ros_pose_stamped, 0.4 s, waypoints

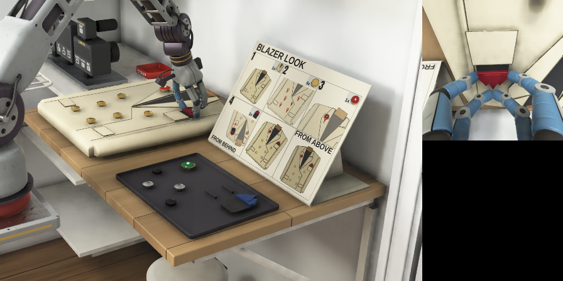R 939 243 61, 31 2 -95, 0 100 2, 48, tips 18 -31 146, 18 33 146, -18 5 146, -18 -6 145. Camera -33 -1248 744, 52 75 -40, 83 -56 3
pose: {position: {x: 0.9392, y: 0.2429, z: 0.0613}, orientation: {x: 0.000, y: 0.988, z: 0.011, w: 0.157}}
gripper: {position: 0.0484}
thumb: {thumb_x: 0.0183, thumb_y: -0.0313, thumb_z: 0.1464}
index: {index_x: 0.0184, index_y: 0.0330, index_z: 0.1465}
middle: {middle_x: -0.0184, middle_y: 0.0050, middle_z: 0.1456}
ring: {ring_x: -0.0184, ring_y: -0.0055, ring_z: 0.1454}

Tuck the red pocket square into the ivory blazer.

pose: {position: {x: 0.9291, y: 0.2424, z: 0.0599}, orientation: {x: 0.000, y: 0.989, z: 0.011, w: 0.146}}
gripper: {position: 0.0334}
thumb: {thumb_x: 0.0183, thumb_y: -0.0166, thumb_z: 0.1429}
index: {index_x: 0.0184, index_y: 0.0111, index_z: 0.1414}
middle: {middle_x: -0.0184, middle_y: -0.0126, middle_z: 0.1366}
ring: {ring_x: -0.0184, ring_y: 0.0123, ring_z: 0.1364}
